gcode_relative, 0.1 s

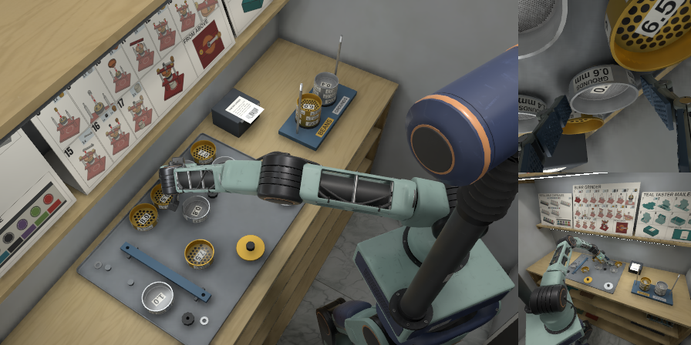R 591 451 34, 62 -19 -76, 29 96 0, 91. Base. Camera -323 571 1252, 55 -22 -81, -37 -93 0

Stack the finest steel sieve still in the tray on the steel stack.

G4 P0
